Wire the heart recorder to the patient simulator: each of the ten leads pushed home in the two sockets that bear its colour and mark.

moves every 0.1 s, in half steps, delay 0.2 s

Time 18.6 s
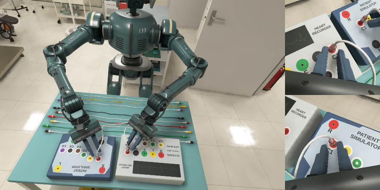C545 R467656323540576449421500438019e406606416 L501653330456576452426500568018e576605411

R435460541525478549507e514442498 L580464530516528457507e506452506
R426478539528476552500e524450495 L585482526518530455500e502460506
R422490540528474552500e524464495 L589496523518528455500e497470503
R422498538528474552500e524474495 L589504523518528455500e494478502
R419504537526476553500e525482492 L590510521518530455500e495482497
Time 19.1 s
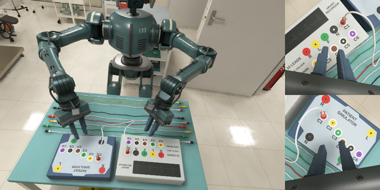C545 R451643334517594469435487425026e404592417 L520639339475592469444512582018e582593414

R421510535526476553500e523486493 L591516518517530453500
R421514535528476552500 L589520517517528453500
R421516535528476552500 L587524518518528455500
R422520532526476553500 L586528516518528455500
R424526531526476553500 L586532516516528456500
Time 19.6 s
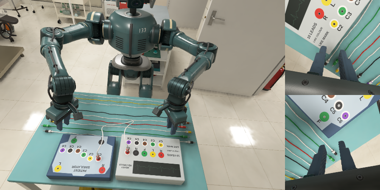C545 R429644345473596492463482409026e409587416 L545642345510599486475516596025e581589414

R427538528526476551500 L579544514516528456500
R433552527525476549500e514524492 L573558513516528456500e498514494
R449564520520482540500 L555568510512524465500e496520495
R472570511511490524500 L535572504506514479500e494528494
R489560505505496511500 L515566502503506491500
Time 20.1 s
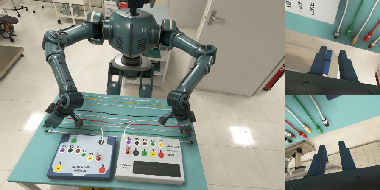C545 R409654353431573502491495401026e412591414 L567654349547588493507504600025e582591414

R497542503 L504546501
R500522500 L501524502
R500508500
hold
R500500500
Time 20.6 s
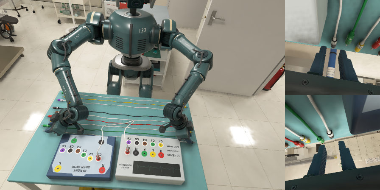C545 R405667354423564503496500400026e415599413 L572668349556583493514500599025e580598412

L500500500
R496502501500500500494 L504502499500500500494
R488508502 L512508498
R484518503500498500500e484518503 L516518499
R488530502 L512530498
R494534500 L506532498
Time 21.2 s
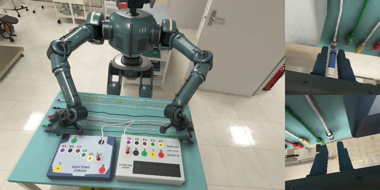C545 R403669354423564503496500400020e414600413 L573669349555583493514500599019e581598413

R498526499 L502526499
R500514500 L502514499
L500506500
hold
R500508500502500499481 L500506500500500500480
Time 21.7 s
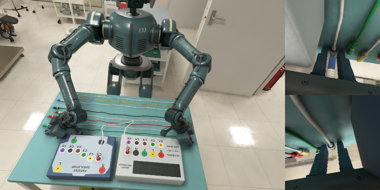C545 R402674355423564502497499400020e413605413 L575675349556583492513500599019e580602412

hold
hold
hold
hold
hold
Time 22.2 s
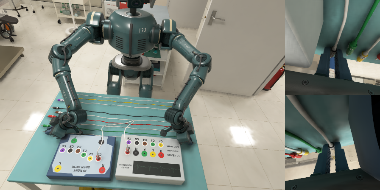C545 R402674354423564502497499400010e414605413 L575675349556583492513500599010e580602412

R499494504 L500488500
R501476504501502496500 L498466499499498502500
R502446499494506487500 L493430498496494514500
R506424498489512476500 L485404498493490525500e531446520
R509422495483518463500 L477402499489482539500
R512430492477522453500 L466414498486478550500
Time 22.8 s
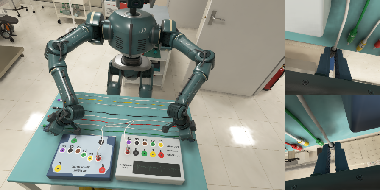C545 R402666354428569502494497400011e410601414 L573664349550586492511503599010e583598414

R518434490474524449500 L455424497483476553500
R523436487474524449500 L445430498483476553500
R528442483474524449500 L432442498483476555500
R535448479474524449500e466484525 L422454499483476555500e529500520
R546458473474524449500e473492521 L416468498483476555500e527506519
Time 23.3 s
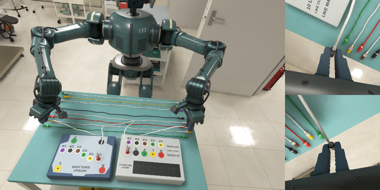C545 R407647352465594495469484406011e396590422 L562642348508598484485517597010e594589421

R555470469474524449500e476504518 L411478498483478555500e527518519
R559486466474524449500 L409492496483478555500e526530517
R560500463474524449500 L406498495483476555500e521532513
R559514461474524447500 L408506492483476555500e519534513
R557524460474524447500 L409516488481478556500
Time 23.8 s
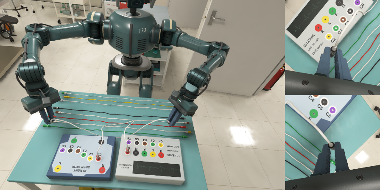C545 R421638344509596475440485421011e388589427 L538635348464587466454515588010e601593426

R552536457475524451500 L408530480482478551500
R549546456478520456500 L410544473485480546500
R538552459486512473500 L426554470490488530500
R528552468493506490500 L445560471495496512500
R519540480 L468548478
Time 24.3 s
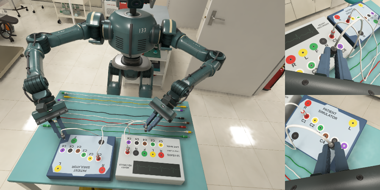C545 R435647332540577450422500438010e384602430 L514642342439557445434500575010e602604426

R509526489500500500500 L484532488
R503512497 L494516495
L499508498500500500500
L500500500
hold
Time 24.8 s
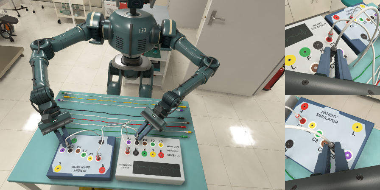C545 R438654328541575448421501439010e388607427 L507651338438555444433499574010e595610421

hold
hold
hold
L502500499
hold
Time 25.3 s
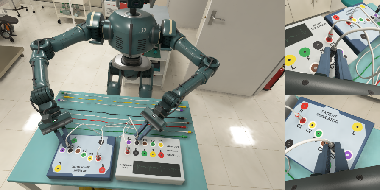C545 R438654328541575448421501439010e388607427 L507651338438555444433499574010e595610421

hold
hold
R499506498 L501506498e500496500
R497512497 L501512498e498500499
R499514498 L499512498e498502499
R500512500 L498512501
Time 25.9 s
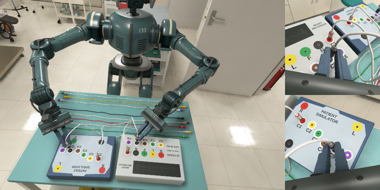C545 R438655328541575448421501439010e388608427 L508651338438555444433499574010e595610421

R500508500 L500508500
R500508500 L500508500
R502508499 L500508500
R500508500 L500510500
R500506500
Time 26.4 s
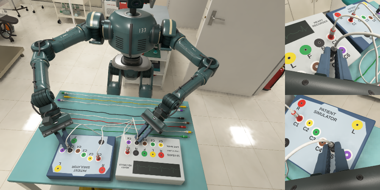C545 R438658328541575448421501439010e388609426 L508654338438555444433499574010e594611421

hold
hold
R500514500502500501500 L499516498501500498500
R500526500503500503500 L500526500503500495500
R499532502504500505500 L502534499
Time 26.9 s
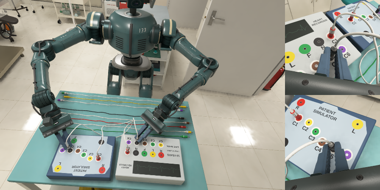C545 R438659328541575448421501439010e388609427 L508655338437554444433499574010e594612421

R499536502506498505500 L502538499505500494500
R499540502e510508493 L502544499
R499540502507500504500e508502493 L502544499506500494500
R499542502 L502542499508500493500
R499540502 L502540499
